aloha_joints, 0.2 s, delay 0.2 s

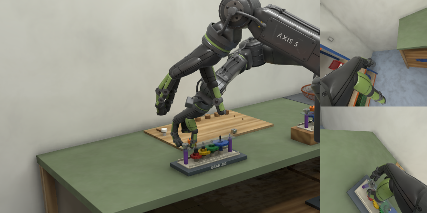R joints 88 26 -101 104 49 -86 103, 512 -77 941, 0 0 -100, 95 -32 0, 32, tips 15 23 124, 24 69 125, 6 70 125, -10 41 64, -21 39 59. L joints 61 112 -28 110 108 -81 9, 313 476 1224, 0 0 -100, -100 0 0, 96, tips 15 12 123, 21 -106 124, 4 -106 125, -13 -107 122, -28 -104 102. Torso joints 449. Base. Camera 6 1472 1517, 34 -90 -26, -94 -34 -6
[1.057, 1.960, -0.481, 1.928, 1.893, -1.413, 0.163, 1.00, 0.015, 0.012, 0.123, 0.021, -0.106, 0.124, 0.004, -0.106, 0.125, -0.013, -0.107, 0.122, -0.028, -0.104, 0.102, 1.535, 0.449, -1.756, 1.821, 0.849, -1.502, 1.794, 0.33, 0.015, 0.023, 0.124, 0.024, 0.069, 0.125, 0.006, 0.070, 0.125, -0.010, 0.041, 0.064, -0.021, 0.039, 0.059, 0.449, 0.000, 0.000, 0.000]

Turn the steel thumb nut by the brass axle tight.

[1.055, 1.959, -0.479, 1.925, 1.892, -1.415, 0.161, 1.00, 0.015, 0.012, 0.123, 0.021, -0.106, 0.124, 0.004, -0.106, 0.125, -0.013, -0.107, 0.122, -0.028, -0.104, 0.102, 1.565, 0.629, -1.799, 1.884, 0.873, -1.040, 1.220, 0.32, 0.015, 0.023, 0.124, 0.024, 0.069, 0.125, 0.006, 0.070, 0.125, -0.010, 0.040, 0.066, -0.022, 0.039, 0.059, 0.449, 0.000, 0.000, 0.000]
